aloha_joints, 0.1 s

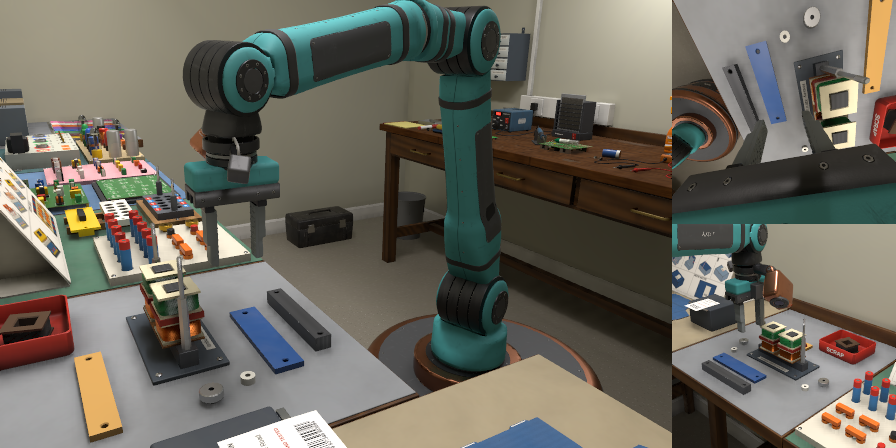R joints -3 9 91 -2 81 110, 743 28 129, -1 -4 -100, 96 -28 0, 50. Base. Camera 1139 605 390, -68 -67 -31, -70 71 1
[-0.053, 0.150, 1.586, -0.035, 1.412, 1.915, 0.45, 0.000, 0.000, 0.000]

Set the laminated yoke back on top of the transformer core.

[-0.079, 0.054, 1.743, -0.011, 1.350, 1.938, 0.39, 0.000, 0.000, 0.000]
